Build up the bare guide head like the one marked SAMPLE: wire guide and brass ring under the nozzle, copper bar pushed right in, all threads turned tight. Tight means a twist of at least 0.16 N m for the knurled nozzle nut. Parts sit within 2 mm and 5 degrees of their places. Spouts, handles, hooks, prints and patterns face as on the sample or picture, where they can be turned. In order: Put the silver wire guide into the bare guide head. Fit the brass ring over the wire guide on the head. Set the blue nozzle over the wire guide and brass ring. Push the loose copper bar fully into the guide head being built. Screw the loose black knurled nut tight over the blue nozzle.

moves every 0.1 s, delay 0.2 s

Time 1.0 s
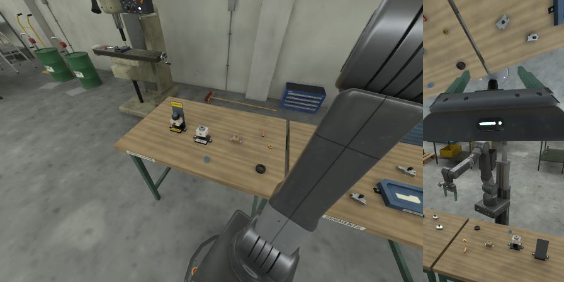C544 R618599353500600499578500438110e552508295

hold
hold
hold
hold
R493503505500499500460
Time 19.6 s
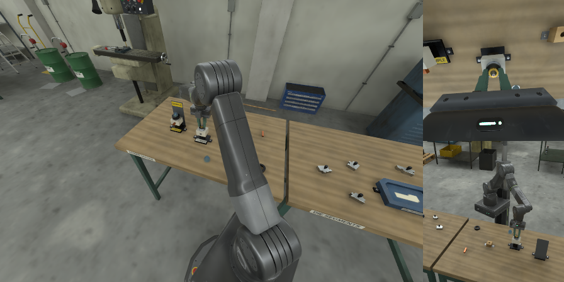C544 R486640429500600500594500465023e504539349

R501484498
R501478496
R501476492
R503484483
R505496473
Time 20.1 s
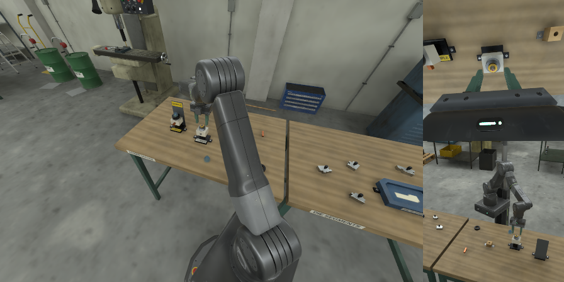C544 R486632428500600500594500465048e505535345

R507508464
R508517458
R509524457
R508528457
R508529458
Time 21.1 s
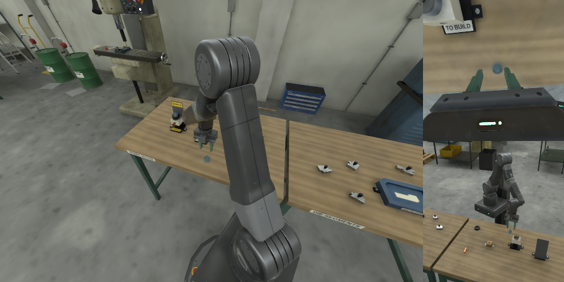C544 R493652390500600500594500465048e507524331

R502504493
R501501497
hold
hold
hold
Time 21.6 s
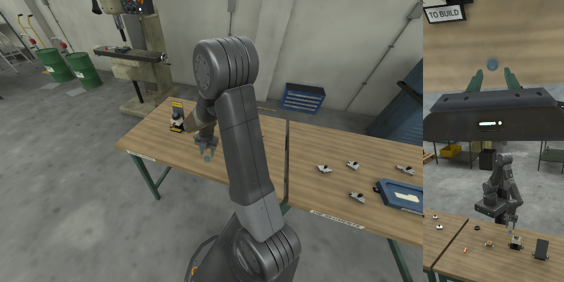C544 R494655386500600500594500465048e507523330

hold
R501500500
hold
R501500500
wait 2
R500506501
R499513502
R499516502
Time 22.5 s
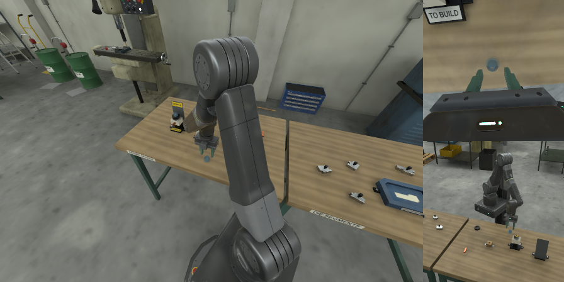C544 R494655387500600500594500465048e507524330

R500516500
R501515499
R501513499
hold
R500502499
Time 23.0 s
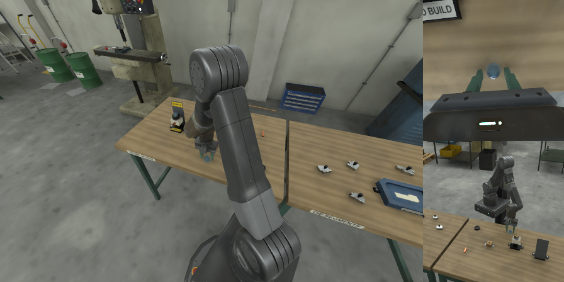C544 R494665387500600500594500465048e503529336

hold
hold
R501499499500500500477
hold
hold
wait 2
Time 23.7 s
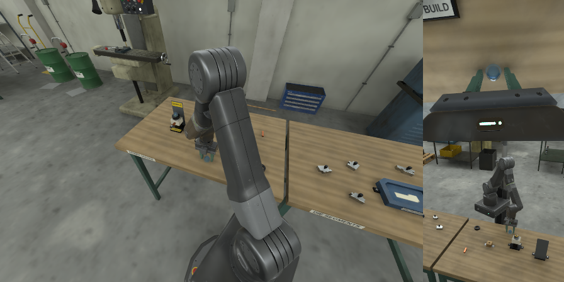C544 R494665387500600500594500465048e503529337

hold
R500498500
R500490501500500500495
R500480504
R498470513
R496463524
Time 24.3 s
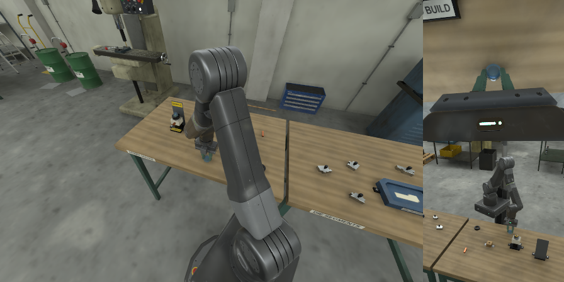C544 R494662388500600500594499465029e504527335

R495460531
R494461535
R493463538
R493465539
R493467540
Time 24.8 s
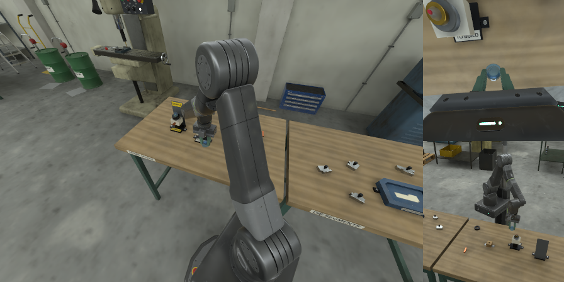C544 R491643403500600500594499465029e508525334

R493470540
R494479538
R495489532
R497504522
R498515513
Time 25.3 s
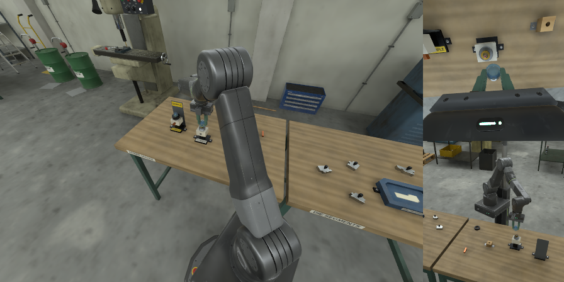C544 R487628424501600499594499465029e506533343

R499518506
R500515501
R500508498
R500502498
hold
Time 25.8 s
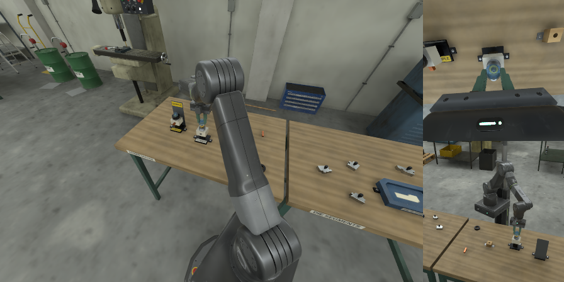C544 R486635429501600500594499465029e505537347

hold
R501501499
R501502499
R500503498
R500504498
R500504499
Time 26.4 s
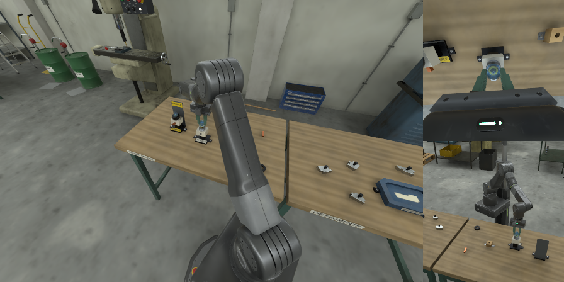C544 R486636429500600500594499465029e505538348

R501504499
R501504499
R500504499
R500504499
R500504499
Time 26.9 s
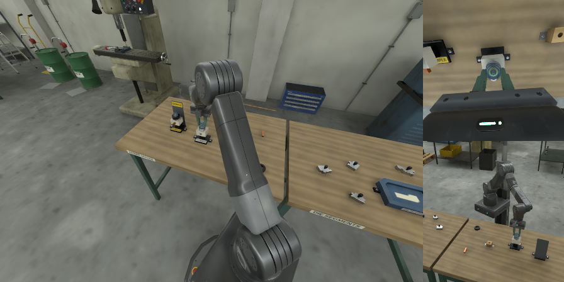C544 R486639429500600500594499465029e504539349

hold
R501501499
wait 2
R500500499500500501516
hold
R501499499
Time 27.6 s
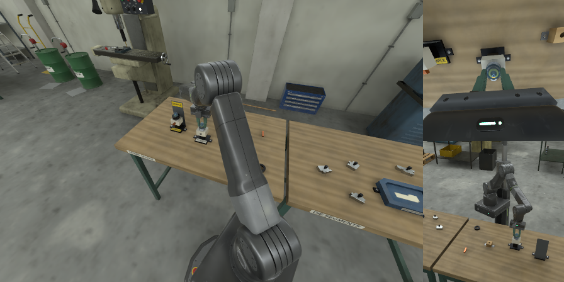C544 R486640430500600500594500465029e504539349

R501497499
R501490498
R500483498
R501477499
R505475500
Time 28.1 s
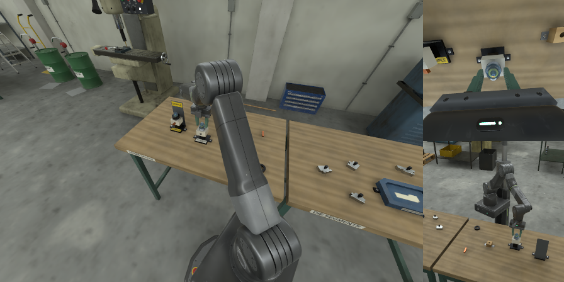C544 R486638429500600500594500465045e505538348

R518478501501499500500
R531486501
R544496502500499500500
R551504503
R553510503500499500500
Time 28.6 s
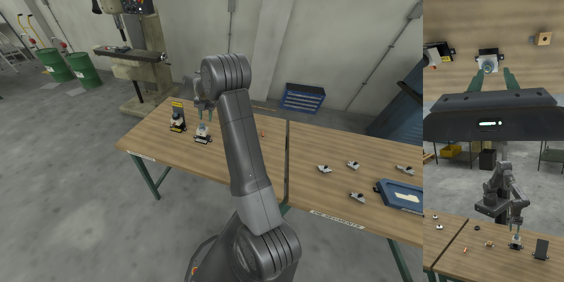C544 R495628430500600500594501466045e512533346

R553513503
R553514503500499499500
R552515502
R551516502500499500500
R551517502500499500500
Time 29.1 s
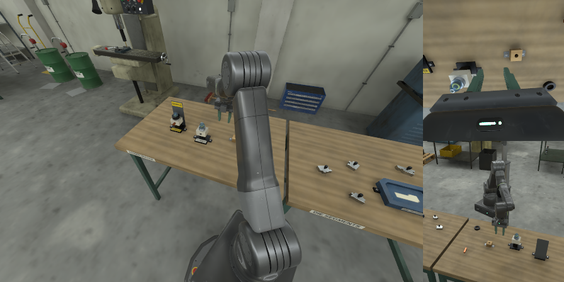C544 R524634432500600500595500468045e524534350

R552517503
R551518503500499499500
R551518503
R551518502501499500500
R551518502501499500500
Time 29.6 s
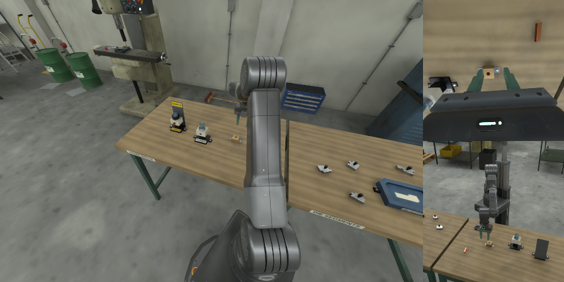C544 R552645434500600499595500470045e537540357

R549518502
R543516503500499499500
R537513502
R527509500500499500500
R518506500
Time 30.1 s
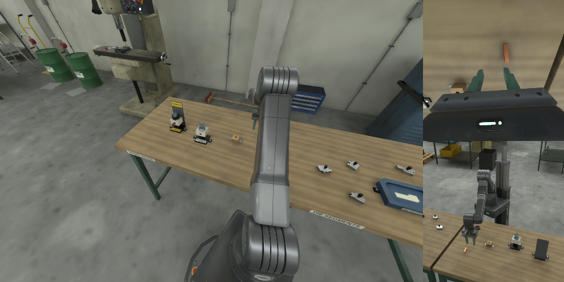C544 R577654437500600500596500471045e550549362

R508502499
R503500499
hold
R500499499
hold
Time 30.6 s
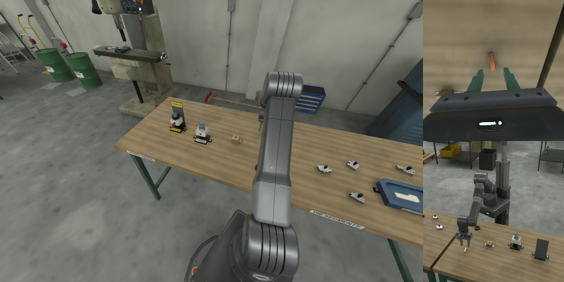C544 R584657437500600500596500472045e553551363

hold
hold
R499498498
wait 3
R500505497500498500485
R499511496500496500500
R499516496500496500500
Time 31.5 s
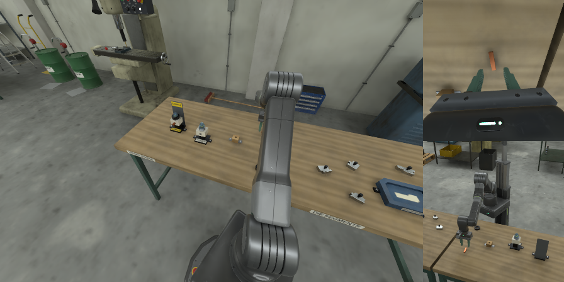C544 R583657437500600500596500472045e553550363

R499517497501497500500
R499515498
R500510499
R500505499
hold
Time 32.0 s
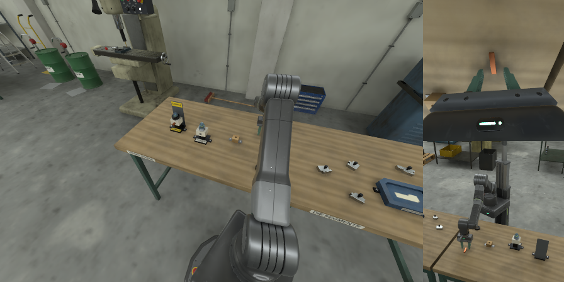C544 R583665436500600500597500477045e553554365

hold
hold
hold
hold
R500499499500500500470
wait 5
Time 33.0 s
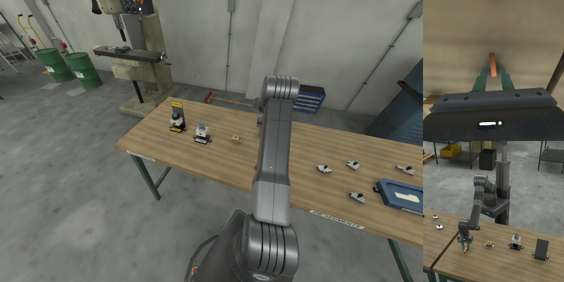C544 R583666436500600500597500477022e553554366

hold
hold
R500496498
R499489497
R493483492
R483480485500501500500
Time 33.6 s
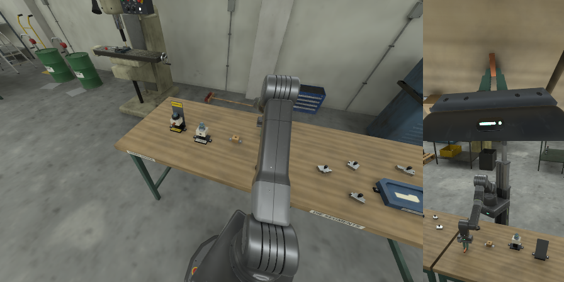C544 R583665435500600500597500477011e553553365

R472479479
R464479475500501500500
R460480473
R457482474500502500500
R456483476
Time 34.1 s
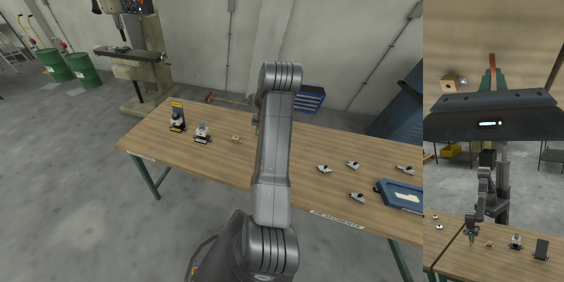C544 R567654425500600500597500476011e544539355

R455483478500502501500
R454484479
R453485481499501500500
R452486483499502500500
R452487485
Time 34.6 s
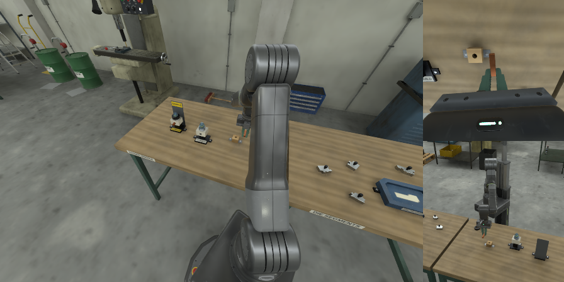C544 R542646414500600500596500473011e531528343

R451488486500501501500
R450489488500502500500
R450490491500502500500
R449492494
R449494496501501501500
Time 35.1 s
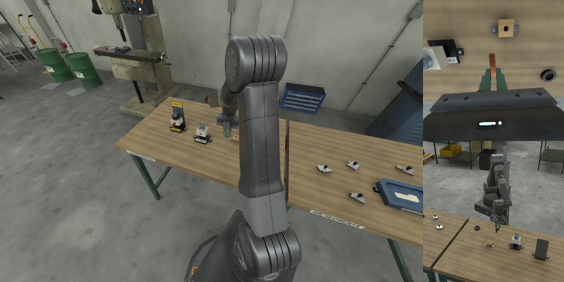C544 R516640407501600500595499469011e519523335

R448497498500502501500
R449502501500502501500
R451509506500502500500
R459516508
R471522508
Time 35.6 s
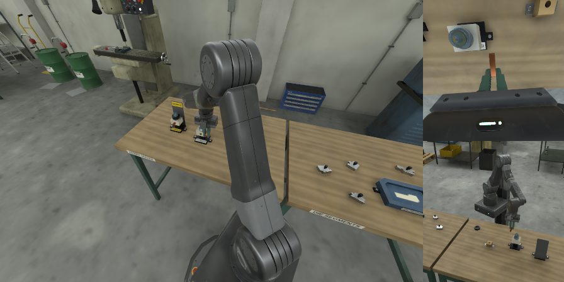C544 R491640407500600500594500467011e509525334

R484522507
R494518505
R499511503501501501500
hold
hold
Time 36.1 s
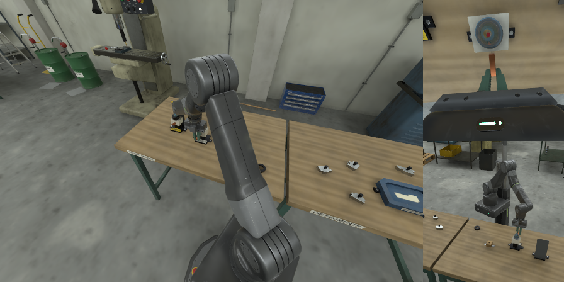C544 R479651411500600500594500466011e500534341

hold
hold
hold
R501499500
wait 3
R501499500
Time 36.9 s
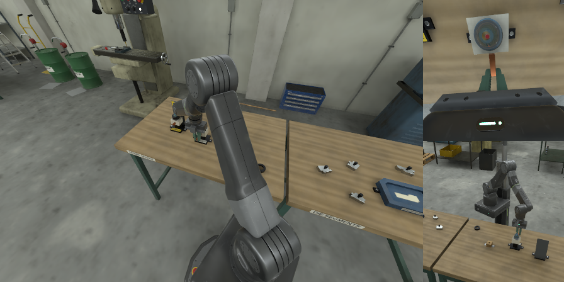C544 R479651411500600500594500465011e500534342

R502499501
R502500502
R502500503
R502499503
R502499503
R502499502
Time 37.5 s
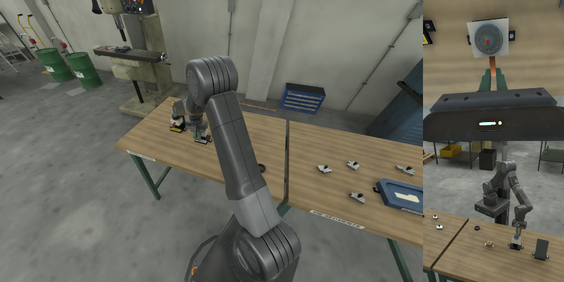C544 R480651413500600500594500465011e500535343

hold
hold
R503499506
R505499511
R506499514
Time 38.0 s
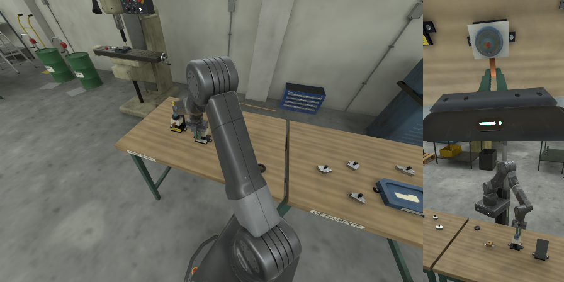C544 R481651414500600500594500465011e501536344

R507499515
R507499516
R507499515
R505499511
hold
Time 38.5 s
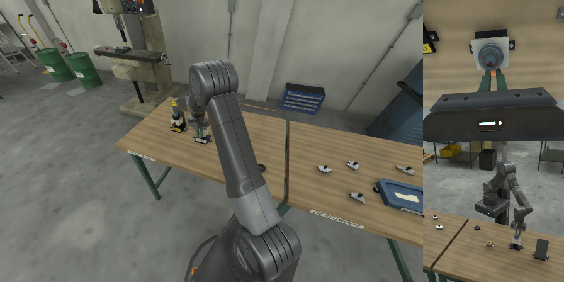C543 R483651420500600499594500465011e502539348

R503499506
hold
R503499505502500499540
R502499503502500499540
R501499500502500500540
R501499499501500500540
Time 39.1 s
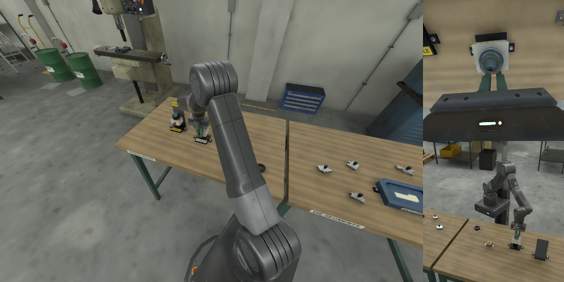C543 R483651420500600499594500466015e501539348

R500497497501500500532
R499492495
R499487493500499500500
R504482492500496500500
R512479491500492500500
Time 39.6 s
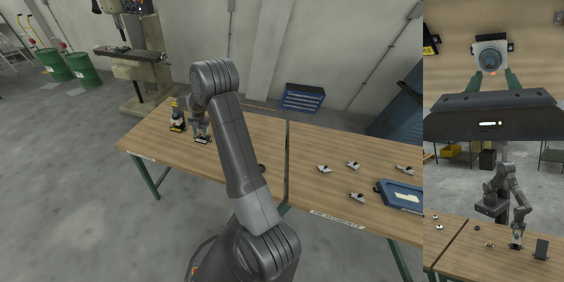C544 R482649419500600500594500466061e502537346

R526483484500485500500
R538489477500477500500
R545495473500473500500
R547501473500471500500
R547505472500471499500
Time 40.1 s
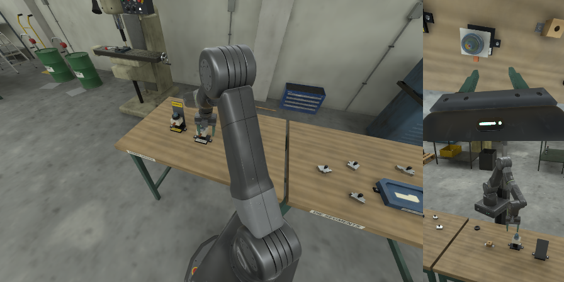C544 R497641410500600500600500498068e511526337

R547507472500471499500
R546508472500471500500
R546509472500471500500
R547510472500471499500
R547510473500471499500
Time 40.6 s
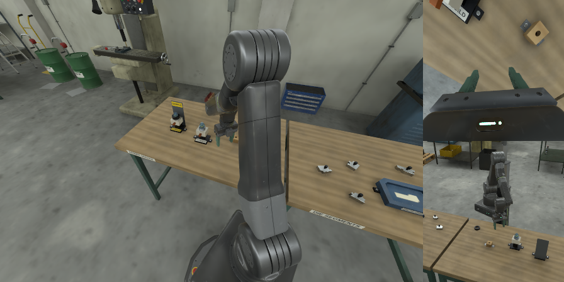C544 R523645395499600500586500550068e523520330

R546511473500471499500
R546511472500471500500
R545511472500471500500
R545511473500472499500
R540511476500475499500
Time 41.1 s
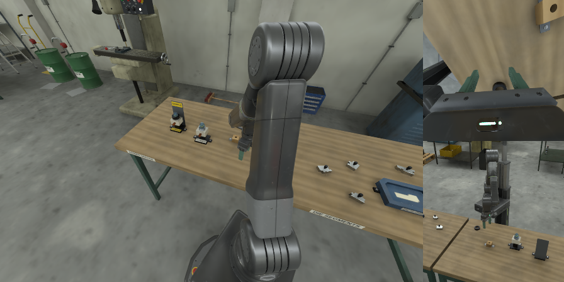C544 R547652380499600500548500588068e534518328

R534509480500479499500
R524507485500484499500
R516504490500490500500
R508501494500495500500
hold
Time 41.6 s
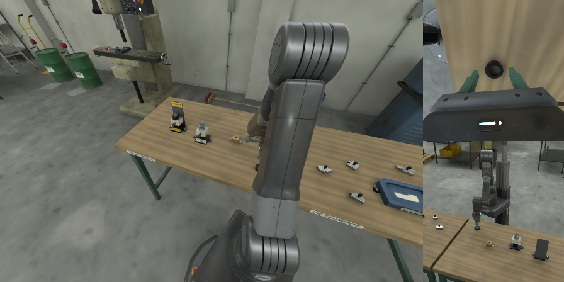C544 R563656371499600500515500599068e542518329

hold
hold
R500500500
R500501500
R501506501
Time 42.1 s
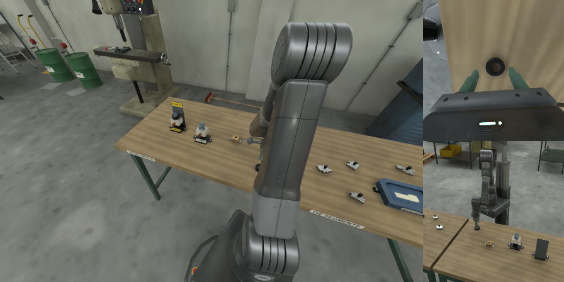C544 R564656371500600500514500599068e543518329

R503511502
R503516502
R501517501
R500514500
R500511499
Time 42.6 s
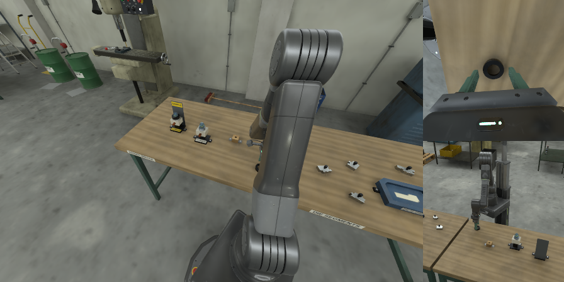C544 R565663372500600500514500599068e544522335

R500506498
hold
hold
R500499499500500500460
R500499499500500500460
R500499499500500500460
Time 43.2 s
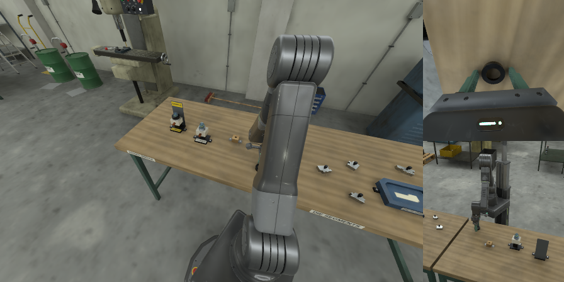C544 R565666372500600500514500599068e544524338

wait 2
R500500499500500500460
R500499500500500500490
R499493500500499500490
R496485502500497500490
R487478508500492500500
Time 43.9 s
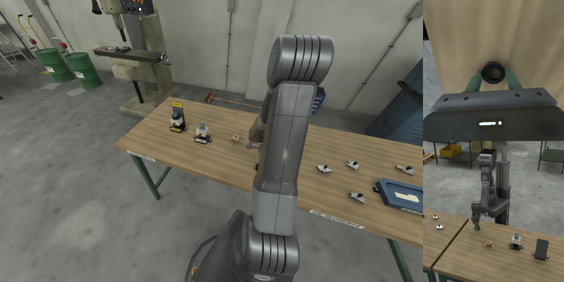C544 R565666372500600500514500599051e544523337

R478475515500486500500
R470474521500481500500
R465474525500478500500
R462475526500476500500
R462476527501475501500
